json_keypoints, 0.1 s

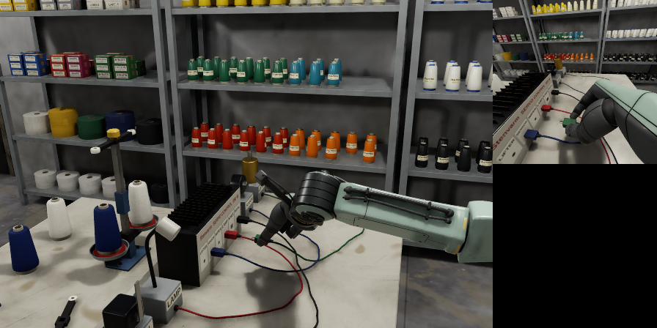R 682 -71 98, 60 -2 -80, -2 -100 0, 4, tips 20 39 149, 22 71 151, 8 54 76, -14 51 67. Camera 316 767 599, 41 -84 -34, -90 -43 -3
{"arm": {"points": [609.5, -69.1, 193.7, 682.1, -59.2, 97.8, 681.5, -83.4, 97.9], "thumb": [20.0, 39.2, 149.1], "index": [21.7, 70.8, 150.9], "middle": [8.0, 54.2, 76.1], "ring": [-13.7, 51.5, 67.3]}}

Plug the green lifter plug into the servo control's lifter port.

{"arm": {"points": [626.2, -26.3, 188.5, 698.6, -17.8, 92.7, 698.2, -37.8, 92.7], "thumb": [20.8, 52.0, 145.3], "index": [23.7, 56.8, 146.3], "middle": [7.9, 54.2, 76.0], "ring": [-13.7, 51.5, 67.2]}}
